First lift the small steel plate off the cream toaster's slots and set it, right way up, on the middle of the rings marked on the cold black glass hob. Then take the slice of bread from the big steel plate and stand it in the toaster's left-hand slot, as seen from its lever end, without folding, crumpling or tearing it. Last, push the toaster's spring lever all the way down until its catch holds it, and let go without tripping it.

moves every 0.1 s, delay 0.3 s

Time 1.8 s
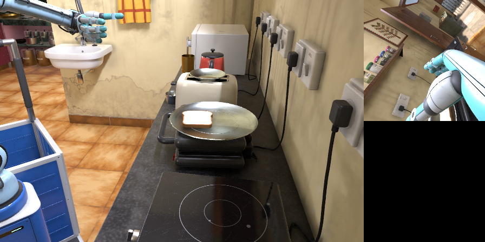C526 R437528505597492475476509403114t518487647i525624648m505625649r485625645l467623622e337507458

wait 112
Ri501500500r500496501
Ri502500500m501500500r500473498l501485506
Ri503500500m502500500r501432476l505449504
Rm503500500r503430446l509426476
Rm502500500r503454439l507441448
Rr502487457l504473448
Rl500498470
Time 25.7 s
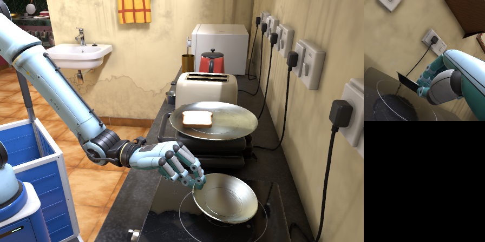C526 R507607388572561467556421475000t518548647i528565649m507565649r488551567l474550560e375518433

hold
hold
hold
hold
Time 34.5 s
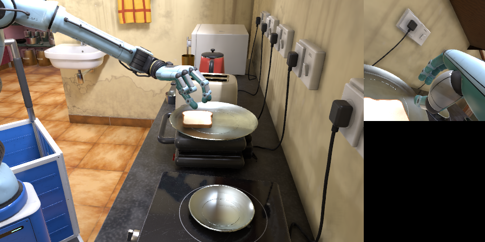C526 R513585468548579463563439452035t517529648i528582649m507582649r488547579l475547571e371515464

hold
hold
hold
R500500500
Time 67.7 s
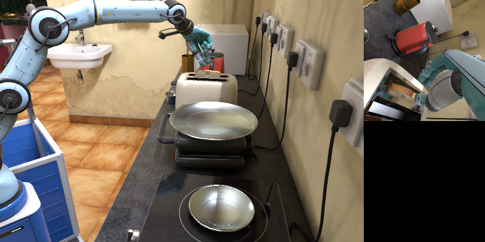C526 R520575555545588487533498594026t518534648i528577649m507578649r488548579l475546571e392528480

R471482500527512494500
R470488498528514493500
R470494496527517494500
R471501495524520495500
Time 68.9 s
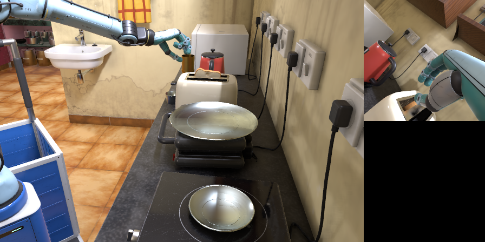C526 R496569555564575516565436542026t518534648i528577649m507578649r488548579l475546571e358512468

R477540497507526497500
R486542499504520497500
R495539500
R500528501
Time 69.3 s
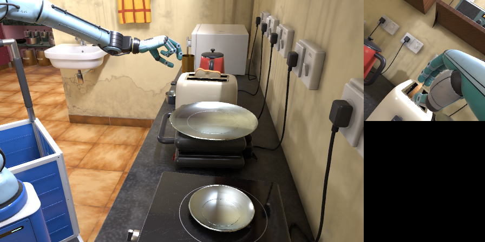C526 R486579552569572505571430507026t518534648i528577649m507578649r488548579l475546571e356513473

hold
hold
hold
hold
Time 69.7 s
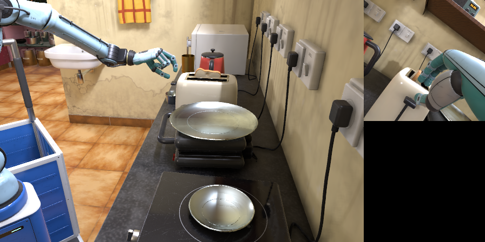C526 R485588551571571498571429499026t518534648i528577649m507578649r488548579l475546571e360515479

hold
hold
Rt502501500i500503500
Rt526513498i502522501m500512504r500499504
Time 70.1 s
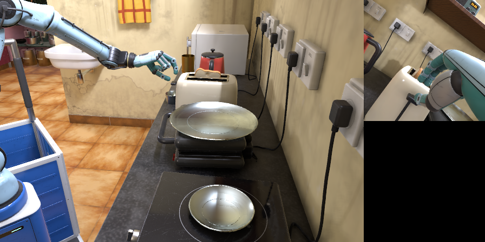C526 R485589552571571498571429499026t518534648i528577649m507578649r488548579l475546571e360516479

Rt552534485i503555493m500541505r499505533l500498510
Rt558556466i503580474m499578492r494549563l493518543
Rt533567451i502569467m498586472r490611542l481566550
Rt500560452i500535477m498558472r488617505l475596521
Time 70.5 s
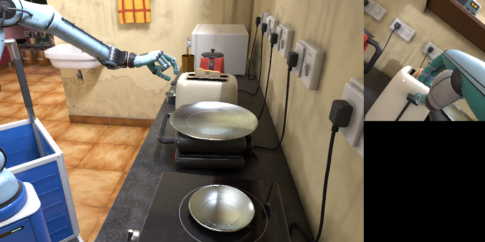C526 R485589552571571498571429499033t544545647i530600650m508592654r489546587l475545573e360516479

Rt485539468i499510491m498525482r497579475l479579492
Rt489516487i499500500r501521486l492537482
Rt495496504i494481516m499484512r503500500l499508493
Rt495477515i489443531m499427522r503455523l503485510
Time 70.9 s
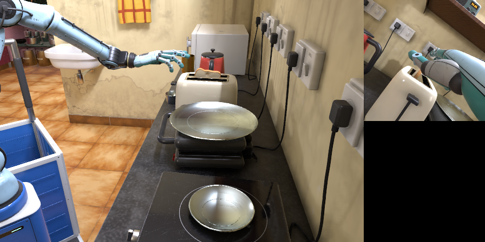C526 R485589552571571498571429499038t578614595i532665621m506675629r477658629l454622620e360516479

Rt484460516i490409528m501385490r506401507l512441516
Rt470449506i495411511m503398450r508390465l521410486
Rt466452494m503446442r507426438l519425456
Rt473467492i501477496r504475454l515465450
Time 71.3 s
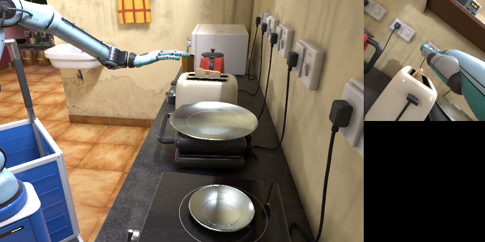C526 R485589552571571498571429499000t562603603i521615651m504605648r481622643l454621619e360516479

Rl506495473
Rt494495499m500500496r500500493l501500491
Rt498498499i500497499
Rt499499499
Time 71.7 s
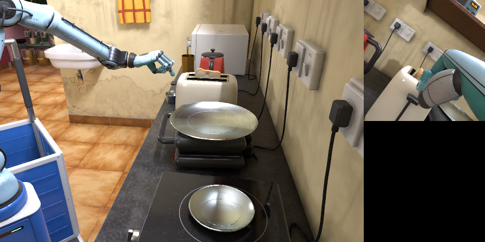C526 R485589552571571498571429499000t528555597i520560649m507551591r489547584l473546574e360516479

hold
R500502500
R500509500t499500500
R500517500
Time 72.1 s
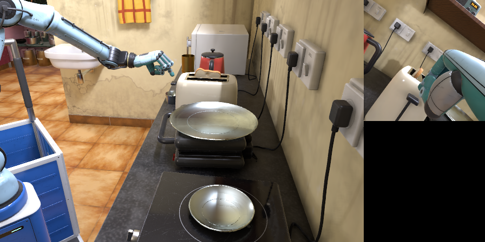C526 R485589552571571498571429499000t526553596i521556648m507552588r488548579l474546571e360516479

R500523500
R500526500
R500527500
R500527500
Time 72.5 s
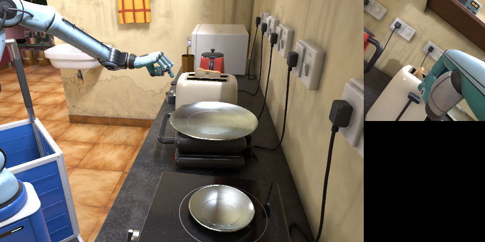C526 R485592552571571498571429499000t525553595i521556648m507552588r488548579l474546571e361517481

R500528500
R500528500
R500528500i500501500
R500527500
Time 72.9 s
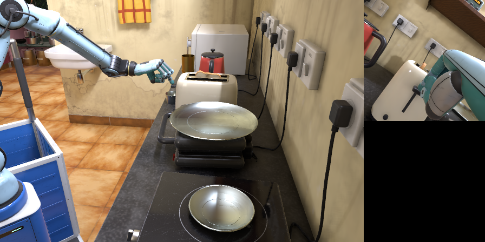C526 R485600552571571498571429499000t525553595i521556648m507552588r488548579l474546571e364519484

R500526499
R500523500i499503501
R500516500
Ri500503501
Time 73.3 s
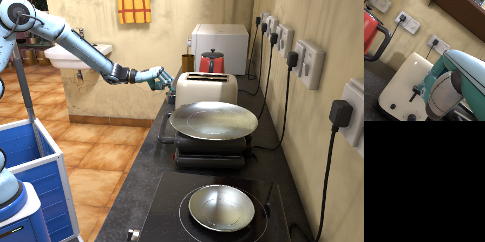C526 R485609552571570498570429499000t525552595i521556648m507552588r488548579l474546571e367521487

Ri500501500
hold
hold
Ri499502501
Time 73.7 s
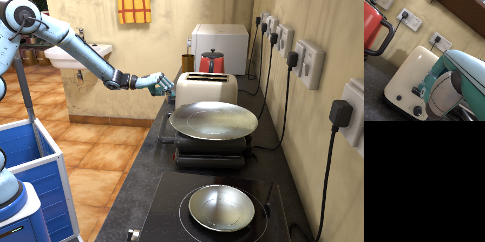C526 R485614552571571498571429499000t525553596i521557648m507552588r488548579l474546571e369523489

R498498500
R494491501
R488481502i500501500
R481470503
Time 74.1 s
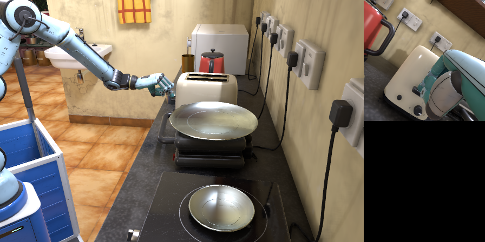C526 R485614552571571498571429499000t525552596i521556648m507552588r488548579l474546571e369523489

R474461504
R467454506i500499500
R463448507i500500501
R460447507i500499500
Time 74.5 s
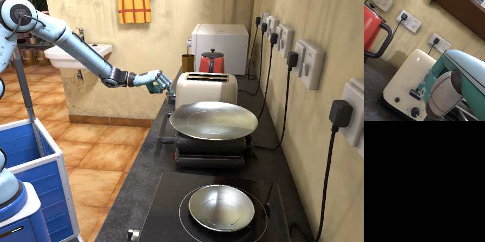C526 R480606552571571498570429499000t525553596i521557648m507552588r488548579l474546571e363519485

R460447507
R463450506
R467456506i500501500
R474465504
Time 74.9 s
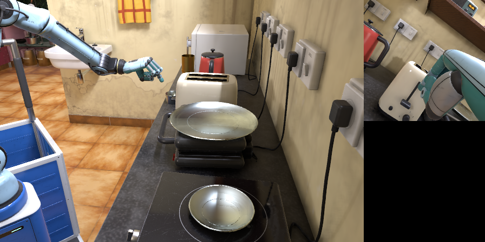C526 R470592554571570498570429499000t525553596i521556648m507552588r488548579l474546571e352514477

R481475504
R489485502
Ri500502501
hold
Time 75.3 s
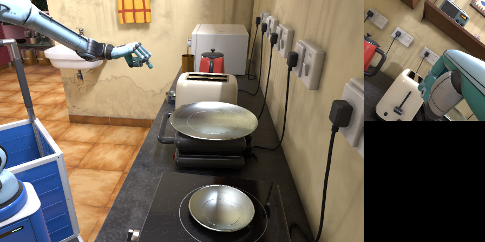C526 R459578556571570498570429499000t525552595i521555647m507552588r488548579l474546571e346511471

hold
hold
hold
hold
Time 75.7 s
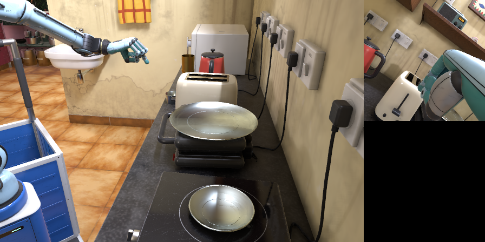C526 R458576556571571498571429499000t525552596i521556648m507552588r488548579l474546571e345510470

hold
hold
hold
hold
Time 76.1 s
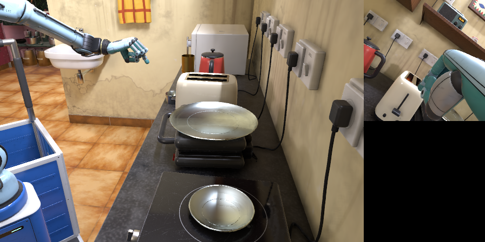C526 R458576556571571498571429499000t525553596i521556648m507552588r488548579l474546571e345510470

Ri499501500
Rt500500509i498511503m500500505r500500501
Rt498492533i498526506m499503524r500498515l500498506
Rt495465551i498553504m498527550r498512546l500500531
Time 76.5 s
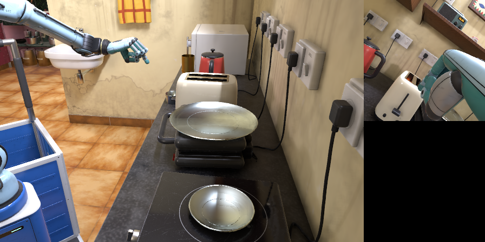C526 R458576556571571498571429499000t525553595i521556648m507552588r488548579l474546571e345510470

Rt494438541i502553499m498564553r497546563l496529555
Rt495443520i502540496m499561536r496574549l492570547
Rt498467502i503521495m500541511r499566521l493574521
Rt499488498i504509498m500520500l497545499
